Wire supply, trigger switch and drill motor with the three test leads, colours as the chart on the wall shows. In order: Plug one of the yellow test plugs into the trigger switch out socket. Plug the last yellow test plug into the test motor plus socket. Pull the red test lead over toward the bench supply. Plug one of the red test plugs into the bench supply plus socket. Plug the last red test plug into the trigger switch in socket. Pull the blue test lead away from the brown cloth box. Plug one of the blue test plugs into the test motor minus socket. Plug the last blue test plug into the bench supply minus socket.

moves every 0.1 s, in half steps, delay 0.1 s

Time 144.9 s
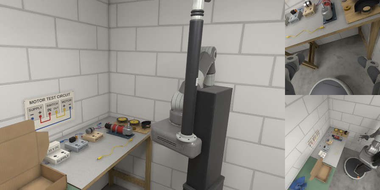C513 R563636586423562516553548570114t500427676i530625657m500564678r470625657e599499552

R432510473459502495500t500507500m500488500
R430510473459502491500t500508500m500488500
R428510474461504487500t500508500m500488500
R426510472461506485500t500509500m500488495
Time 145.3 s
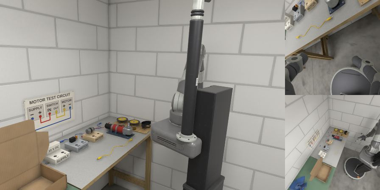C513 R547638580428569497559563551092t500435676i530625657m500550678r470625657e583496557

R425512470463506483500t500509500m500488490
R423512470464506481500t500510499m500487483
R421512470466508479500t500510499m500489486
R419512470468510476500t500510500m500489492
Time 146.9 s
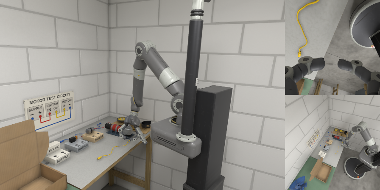C513 R473651548485594471596507474022t500475658i530623658m500519659r470623658e501497530

R413514461508524477500t500502501i500501499m500503501r500501499
R413514461511524481500t500501500i500504496r500504496
R417514462511524485500i500503497r500503497
R421516466511524487500
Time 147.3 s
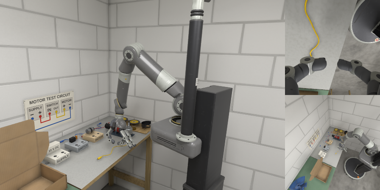C513 R454655540494598479590496457022t500476658i530623659m500521660r470623659e487503511

R431518469511520489500i500503497r500503497
R440518473510518493500
R452518480508514495500
R467516485508510497500
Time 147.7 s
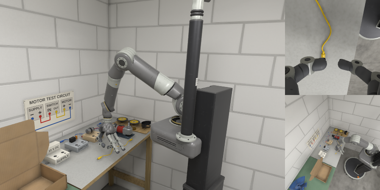C513 R443658535498599486584494447022t500476658i530622659m500521660r470622659e479511497

R477514492506506500500
R488510495502504500500
R496506498
hold
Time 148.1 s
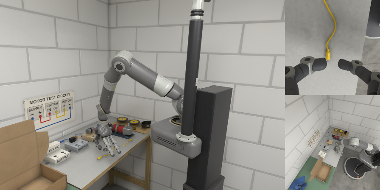C513 R439661534498599488582495443022t500476658i530622659m500521660r470622659e477514494

hold
hold
R496524500500498500500
R490548501500496500500
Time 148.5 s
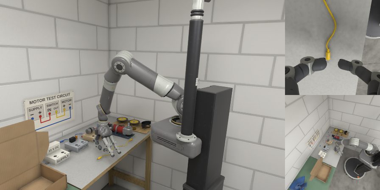C513 R439663534498599488583495444022t500476658i530622659m500521660r470622659e476515495

R490554501
R492548503502498502500
R496536500
R498524500
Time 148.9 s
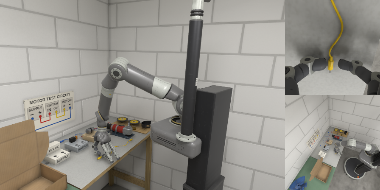C513 R437674534498599489584495446022t500476658i530622659m500521660r470622659e472523497

R500514500
R500508500
R502506500
hold
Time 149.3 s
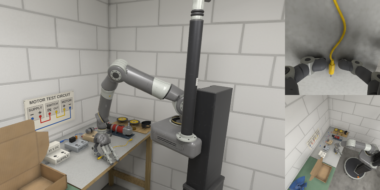C513 R437675534498599489584496445022t500477657i530622659m500522660r470622659e471524497

hold
R504504500t500504501i500502498m500495500r500502498
R504500500
hold
Rt500503501i500503497m500495500r500503497
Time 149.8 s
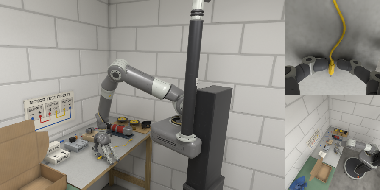C513 R437675534498599489584496446014t500480657i530621660m500517660r470621660e471524497

Rt500503500m500495500
hold
R502502500t500503500m500495500
Rt500503500m500495500
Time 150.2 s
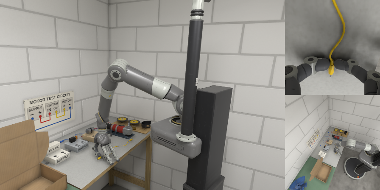C513 R437675534498599489584496446007t500483657i530621660m500512660r470621660e471524497

Rt500499501m500499500
Rt500501499i500502498m500496497r500503498
Rt500503499i500501499m500495497r500501499
hold
Ri500501499r500498501
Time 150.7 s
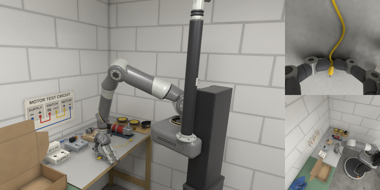C513 R437675534498599489584496446003t500484657i530619662m500510659r470622660e471524497

R500498500t500503499i500501499m500495498r500496503
R500486500t500503499i500501499r500495504
R500474500t500504498i500501499m500493497r500495504
R500464500t500505498i500500499m500492496r500493505
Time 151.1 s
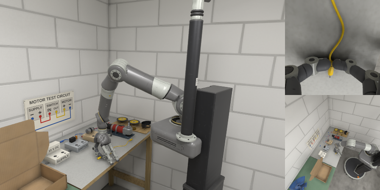C513 R437672534498599489584496446002t500484657i530617664m500509659r470617663e472522497

R500462500i500499501m500492496r500493505
R500470500t500506498i500499501m500492496r500492505
R500480500t500506497i500499500m500491495r500492505
R500490502t500507497i500499501m500490495r500493504
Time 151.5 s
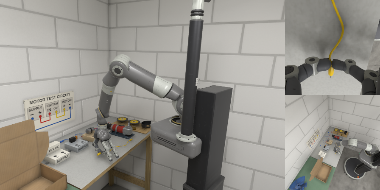C513 R437666534498599489584496445000t500485658i530614666m500508659r470608669e475517495

R500496502t500507496i500498501m500489494r500493504
Rt500508496i500494504r500494503
Ri500494504m500488493r500494503
Rt500509495i500493504m500487493r500495503
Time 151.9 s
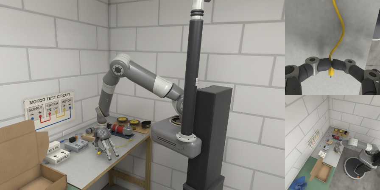C513 R437665534498599489584496446000t500485658i530609669m500508659r470601673e475517495

Ri500494503r500495503
Ri500495503r500496502
Ri500494503
Ri500494503r500498501
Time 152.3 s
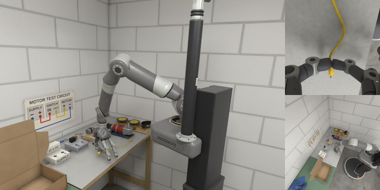C513 R437665534498599489584496446000t500485658i530603673m500507659r470596676e475517495

R500498500
R496482502508496505500i500496502
R492466505517494511500
R488464503525492516500t500510494i500497501m500486491
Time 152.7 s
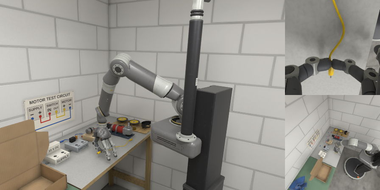C513 R436661535494600495585502448000t500485658i530597676m500507659r470595676e477513492

R484472505534492519500t500509495m500487493e527460466
R483480507536490519500t500511494m500484491e526466474
R485484507534490519500t500513492m500481488e521472490
R487486507531490518500t500515491m500479486e520472523
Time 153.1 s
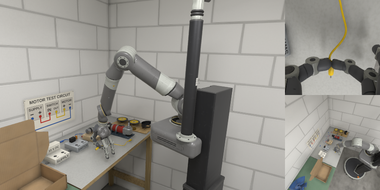C513 R432656537479596519586528458000t500485658i530595676m500507659r470595676e483505487

R489488509533492515500t500514491i500501499m500480487r500501499e518476551
R487488511533492515500t500515491i500503499r500503498e512486547
R479484510533490515500i500505498m500479486r500504498
R473482510539488517500m500478485r500504498
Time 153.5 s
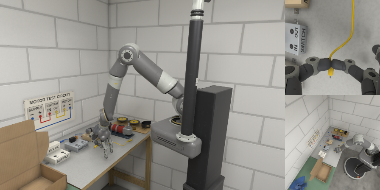C513 R429654539468587537585544471000t500486658i530597675m500507659r470596675e485502495

R471484514547486516500t500516490m500477485r500503499
R467484517549486512500t500514491i500502499m500480487r500502499
R465486519551486508500t500512493i500503498m500483490r500503498e463556437
R465488519554488502500t500511494i500505497m500485491r500504498e462568431
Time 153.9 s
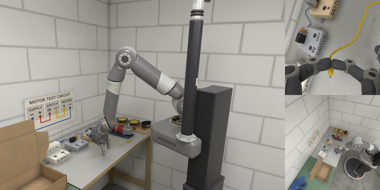C513 R421649543453563562581559502000t500486658i530600674m500507659r470600674e479511485

R466492521554490496500t500511493i500505497m500484490r500505497e466578426
R462492521554492492500
R462492521553492488500t500512492m500483489r500503499
R462494523551494482500
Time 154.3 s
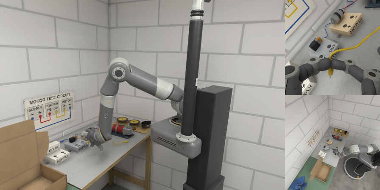C513 R413646548451537579583547530000t500486659i530605671m500507659r470605671e472528471

R462494523548496478500t500513492m500481488r500500501
R462494523546496474500
R464496527540498475500t500514491i500499501m500480487r500499500
R466500531532498477500r500501499
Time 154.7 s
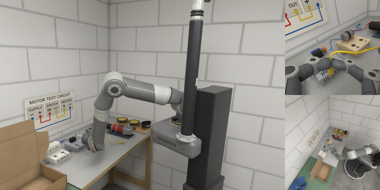C513 R405645553453519586588520543000t500486659i530605671m500507659r470606671e468543466

R467504539527498482500t500515490i500498501m500479486r500501499
R468508547517498489500i500498501m500478485r500498501
R470514549510500493500
R475514544t500514491i500499501m500480487r500497502
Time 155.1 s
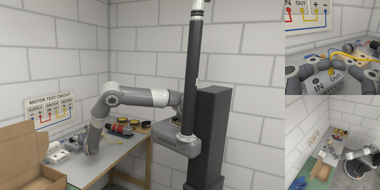C513 R398646562455510589589502545000t500486659i530603672m500507659r470605671e465554472

R481512538t500512493m500483490r500499500
R488508525t500510494i500502499m500487492r500501499
R493504517t500508495i500504497m500488494r500504497
Rr500504498
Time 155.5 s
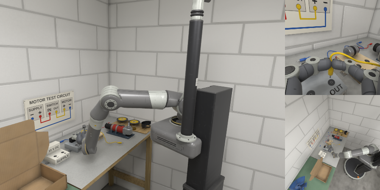C513 R394648570455509589589501545000t500486659i530603672m500507660r470603672e464557476

R500500502t500506496i500502499m500492496r500502499
R500500500t500505497i500503499m500495497r500502499
Ri500504498r500503498
Ri500505497r500505497
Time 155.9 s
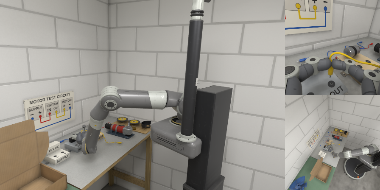C513 R394648570455509589589501545000t500485659i530608670m500508660r470607670e464557476

hold
Ri500503497r500504497
hold
hold
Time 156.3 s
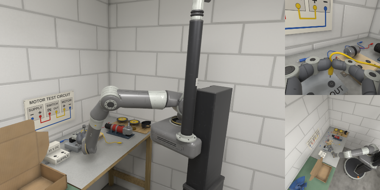C513 R394649570455509589589501545000t500485659i530611667m500508660r470612667e464557476

R504506498500500498500
R506514496502500498500
R508518495
R506516498
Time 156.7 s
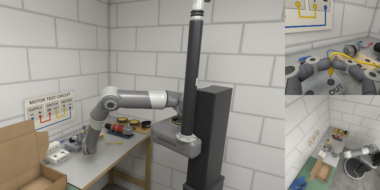C513 R395651569455509589589500545000t500485659i530612666m500508660r470613666e464559476

R502512502
R498512504
R496514506
R498512506
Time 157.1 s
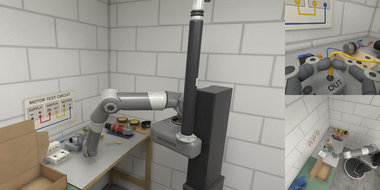C513 R395654570455509589589500545000t500485659i530612666m500508660r470613666e464562477

R500508502
R502508498
hold
Ri500501500r500501500
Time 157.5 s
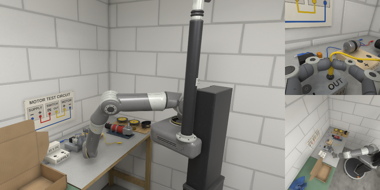C513 R395655570455509589589500545000t500485659i530612666m500508660r470613666e464564477

Ri500502499
Rr500501499
R500504500i500502499r500501499
R500510500r500502498
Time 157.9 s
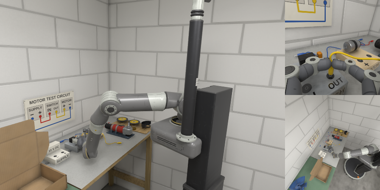C513 R395655570455509589589500545000t500485659i530614665m500508660r470614666e463564477

R502518500i500502499
R500520500i500501499r500502499
R500522500500500498500
R500522502
